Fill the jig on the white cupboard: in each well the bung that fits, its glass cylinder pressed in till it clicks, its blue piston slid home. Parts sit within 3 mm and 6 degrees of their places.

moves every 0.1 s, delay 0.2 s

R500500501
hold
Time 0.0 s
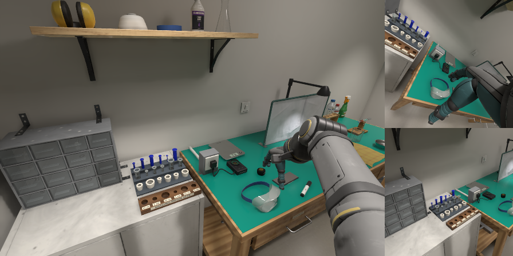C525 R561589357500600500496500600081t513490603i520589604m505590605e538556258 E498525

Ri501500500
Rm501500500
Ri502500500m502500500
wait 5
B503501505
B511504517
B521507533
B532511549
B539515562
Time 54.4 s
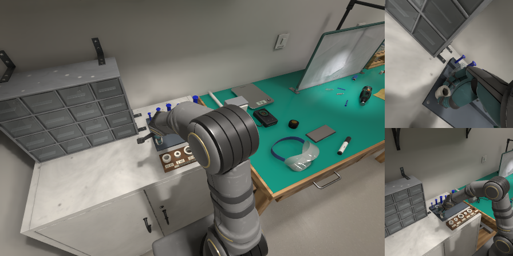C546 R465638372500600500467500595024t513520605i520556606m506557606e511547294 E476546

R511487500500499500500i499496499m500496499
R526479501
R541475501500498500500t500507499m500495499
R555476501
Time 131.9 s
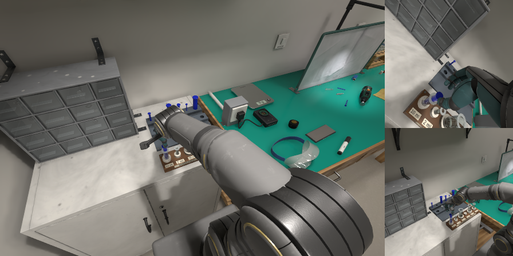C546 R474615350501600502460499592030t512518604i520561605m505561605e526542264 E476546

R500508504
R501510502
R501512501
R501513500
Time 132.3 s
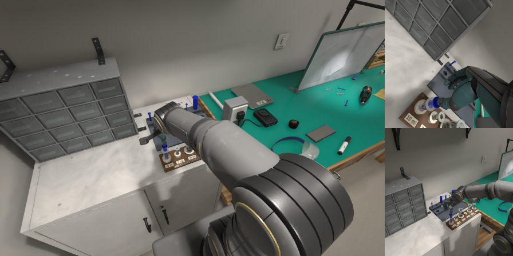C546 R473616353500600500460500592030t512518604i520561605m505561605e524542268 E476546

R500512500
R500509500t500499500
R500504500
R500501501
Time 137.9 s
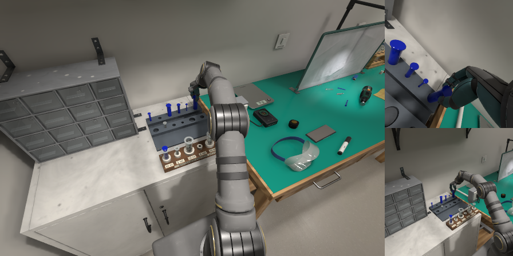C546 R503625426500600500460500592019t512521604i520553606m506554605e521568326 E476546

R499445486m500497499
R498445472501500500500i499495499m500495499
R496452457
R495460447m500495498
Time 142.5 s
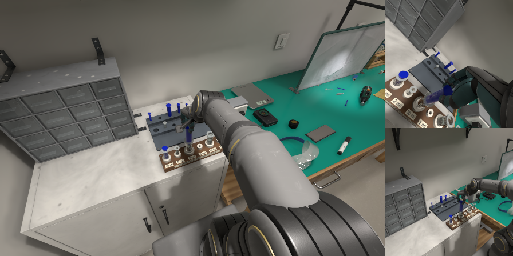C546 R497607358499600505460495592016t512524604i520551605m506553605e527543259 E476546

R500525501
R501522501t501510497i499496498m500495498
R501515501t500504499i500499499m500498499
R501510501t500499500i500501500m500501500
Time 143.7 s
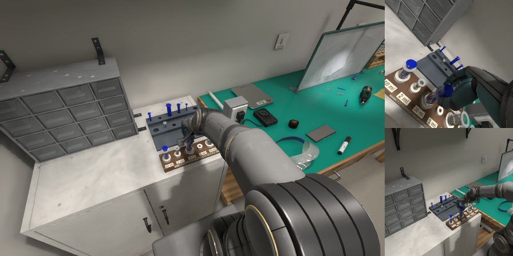C546 R497619358499600505460496592031t512516604i520560605m505560605e526543263 E476546

R500497501
R500490500
R500484500
R501479500
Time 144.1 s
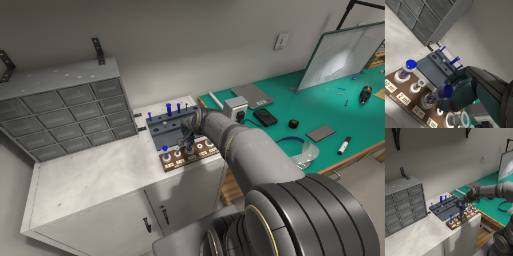C546 R497619358499600505460496592039t512513604i520565605m505564605e526543263 E476546

R499481504498500500500
R496487511496500500500
R494494517495500499500
R493499519
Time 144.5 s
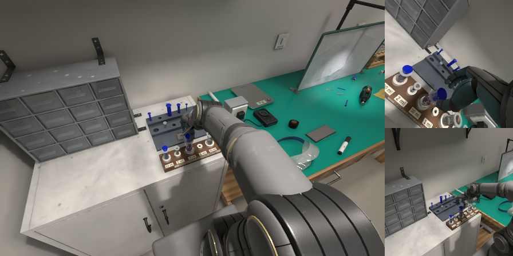C546 R496613358499600504460496592039t512513604i520565605m505564605e527543261 E476546

R495502515
R497505509
R499508504
R500510501
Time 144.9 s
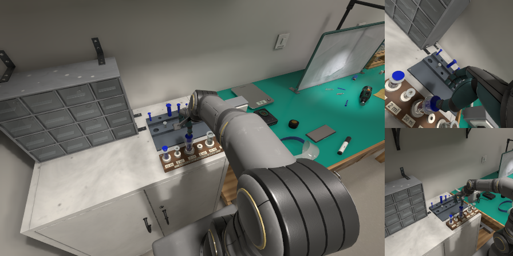C546 R494612363500600500460500592039t512513604i520565605m505564605e525542267 E476546

R500512500
R501513500
R501513500
R501510500t501500500
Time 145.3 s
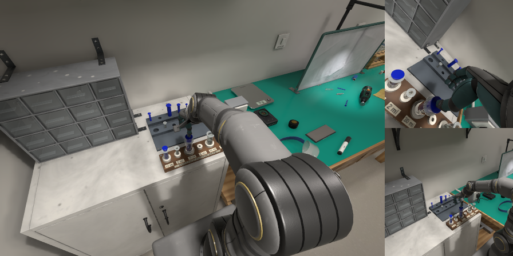C546 R494615364500600500461500592039t512513604i520565605m505564605e525542269 E476546

R500505500
R500502501
R500497501
R500490501
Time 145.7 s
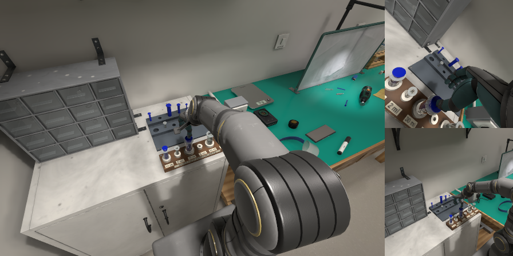C546 R494617364500600500461500592038t513514604i520565605m505564605e524542270 E476546

R500488501
R500489501
hold
hold
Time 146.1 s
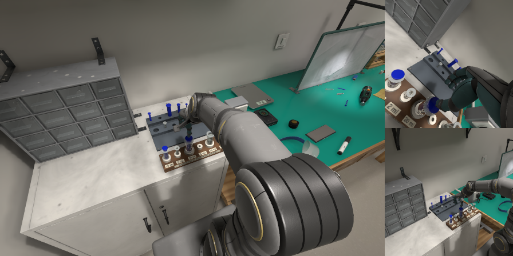C546 R494614363500600500460500592039t513513604i520565605m505564605e525542269 E476546

hold
hold
R496500510t500502500
R491500521t500506500i499498500m500498500
R483499540t500501500i499500500m501500500
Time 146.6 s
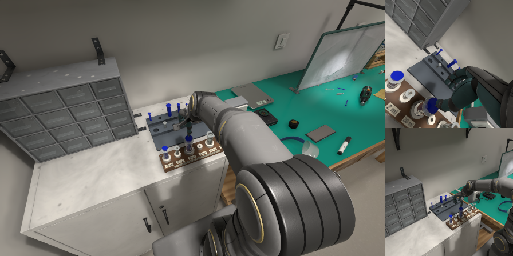C546 R494613364500600500460500592039t513513604i520565605m505564605e525542268 E476546

R477499554t500505499i500497500m500497500
R472499564t499499500i500499500m500499500
R470500568
R469502569
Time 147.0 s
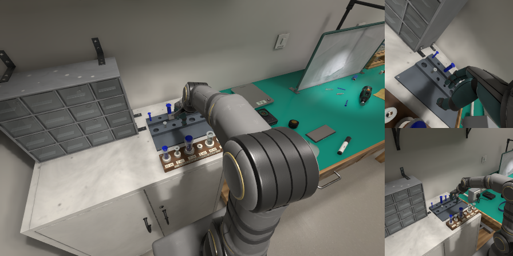C546 R489613376500600500460500592032t513518604i520563605m505563605e522542279 E476546

R470504569t500499500
R471508565
R475512559
R481515544
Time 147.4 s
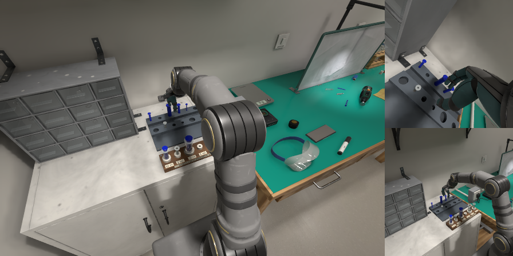C546 R479614398500600499460501592034t513516604i520563605m505562605e516548301 E476546

R488515528
R494510514
hold
hold
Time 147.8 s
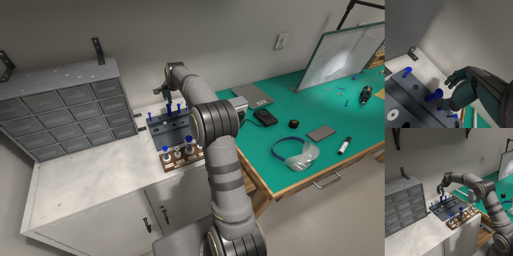C546 R473618412500600499460501592034t513516604i520563605m505562605e511559315 E476546

hold
R501500500
hold
R501503500
R501509500
R501515499
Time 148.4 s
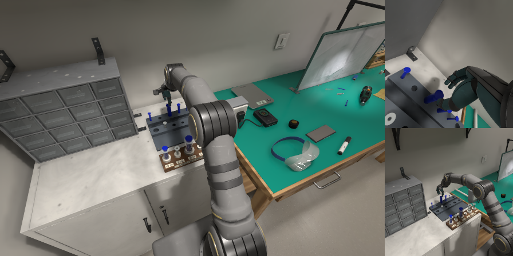C546 R472619413500600500460500592034t513516604i520563605m505562605e511561317 E476546

R501519499
R501517500t500504500i500496500m500496500
R501513500
Rt500504500i500496500m500496500
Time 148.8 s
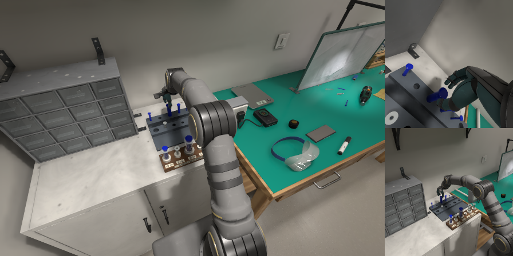C546 R472624413500600500460500592034t513516604i520563605m505562605e511561317 E476546

R500503500t500504500i500496500m500496500
Ri500496500m500496500
Rt500504500i500496500m500496500
Rt500504500i500496500m500496500
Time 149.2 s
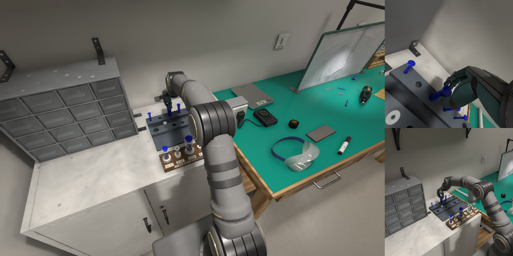C546 R472627413500600500460500592023t513521604i520557605m505557605e510562318 E476546

Rt500504500i500496500m500496500
R501496500t500504500i500496500m500496500
R501489500t500499500i500496500m500501500
R501477500t500503499i500500499m500499499
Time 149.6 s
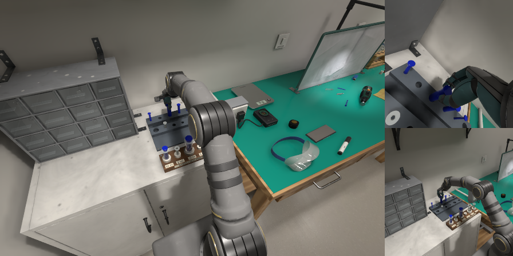C546 R472627413500600500460500592016t513524605i520553605m505553605e510562318 E476546

R501463499501500500500t501508498i500499499m500497499
R507456493t501507498m500497499
R517456482
R530462470501500501500t500505499i499497500m500497499
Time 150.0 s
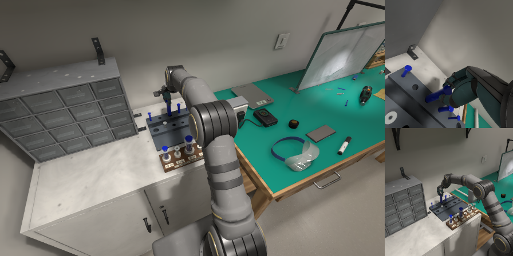C546 R472619413500600501460499592014t513526604i520553605m505552605e511560317 E476546

R540469461t500506498i499496499
R545475455m500496499
R547480453500500500500t500507499
R548484451
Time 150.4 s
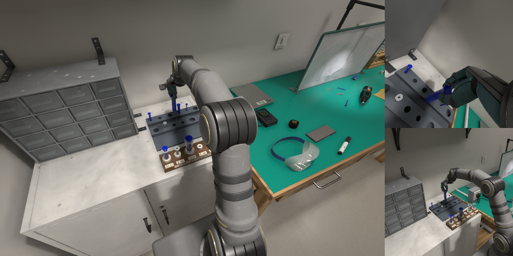C546 R482607403499600502460498592014t513526604i520552605m505552605e516552307 E476546

R549487451500500500500
R549490451
R549492451500500500500
R548496452
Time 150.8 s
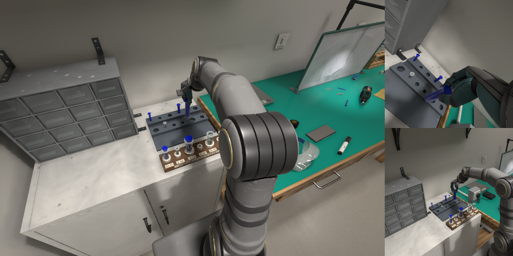C546 R497601387499600503460497592014t513526605i520552605m505552605e522544289 E476546

R545499455500500500500
R537504463500500500500
R526508475
R516508486500500500500
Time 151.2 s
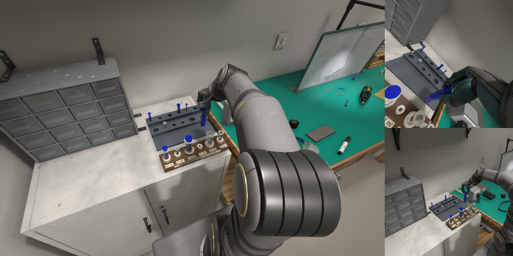C546 R513600372499600504460496592014t513526605i520552605m505552605e524542272 E476546

R507506494
hold
hold
hold
